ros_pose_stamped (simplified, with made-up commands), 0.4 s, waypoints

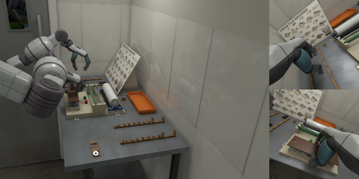R 570 194 889, -2 22 -98, 100 0 -2, 29, tips 25 24 136, 26 92 136, 9 56 79. L 645 513 937, -1 -1 -100, -100 0 1, 40, tips 22 -28 153, 34 -88 154, 9 -88 154. Base. Camera 523 -1140 1476, 28 88 -39, 96 -28 5
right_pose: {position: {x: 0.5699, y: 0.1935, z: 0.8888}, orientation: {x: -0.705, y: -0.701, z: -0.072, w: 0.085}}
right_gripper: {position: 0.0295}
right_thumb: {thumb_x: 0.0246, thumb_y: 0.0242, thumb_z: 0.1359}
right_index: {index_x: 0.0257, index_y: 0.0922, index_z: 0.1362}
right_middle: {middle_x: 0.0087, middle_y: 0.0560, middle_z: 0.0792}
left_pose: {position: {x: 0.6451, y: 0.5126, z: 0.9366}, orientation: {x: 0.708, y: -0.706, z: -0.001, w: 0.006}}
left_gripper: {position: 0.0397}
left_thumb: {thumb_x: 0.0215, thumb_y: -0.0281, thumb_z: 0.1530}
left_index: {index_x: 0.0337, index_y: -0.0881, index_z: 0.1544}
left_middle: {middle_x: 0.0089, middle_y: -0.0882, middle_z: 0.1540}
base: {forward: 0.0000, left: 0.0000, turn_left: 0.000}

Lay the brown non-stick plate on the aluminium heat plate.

right_pose: {position: {x: 0.5684, y: 0.1922, z: 0.8873}, orientation: {x: -0.704, y: -0.702, z: -0.073, w: 0.084}}
right_gripper: {position: 0.0143}
right_thumb: {thumb_x: 0.0255, thumb_y: 0.0441, thumb_z: 0.1290}
right_index: {index_x: 0.0279, index_y: 0.0741, index_z: 0.1291}
right_middle: {middle_x: 0.0087, middle_y: 0.0555, middle_z: 0.0795}
left_pose: {position: {x: 0.6452, y: 0.5126, z: 0.9367}, orientation: {x: 0.708, y: -0.706, z: -0.001, w: 0.006}}
left_thumb: {thumb_x: 0.0216, thumb_y: -0.0287, thumb_z: 0.1530}
left_index: {index_x: 0.0337, index_y: -0.0874, index_z: 0.1544}
left_middle: {middle_x: 0.0089, middle_y: -0.0878, middle_z: 0.1542}
base: {forward: 0.0000, left: 0.0001, turn_left: 0.000}
